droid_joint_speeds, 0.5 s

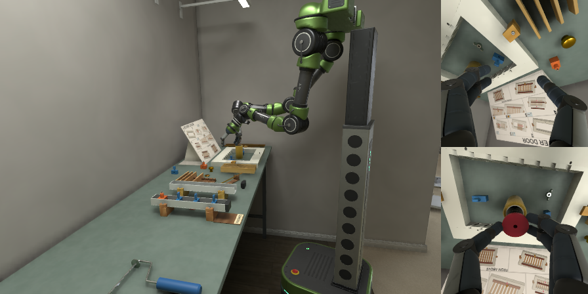R joints -21 30 64 -40 -88 -100, 647 -77 147, 0 0 -100, -50 87 0, 36, tips 0 -27 145, 12 27 146, -12 26 146. L joints -15 4 100 -36 -75 -92, 591 133 156, 37 -20 -91, 46 89 0, 77, tips 0 48 145, 12 -47 147, -12 -47 146. Torso joints 802. Base. Camera -271 1482 507, 55 -80 -23, -83 -56 -4

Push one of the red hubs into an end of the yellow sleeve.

[0.00, -0.01, -0.12, -0.02, 0.11, 0.09, 0.83, 0.000, 0.000, 0.000, 0.000, 0.000, 0.000, 0.000, 0.000, 0.000, 0.00, 0.00, 0.00, 0.00, 0.00, 0.00, 0.38, 0.000, 0.000, 0.000, 0.000, 0.000, 0.000, 0.000, 0.000, 0.000, 0.000, 0.000, 0.000, 0.000]
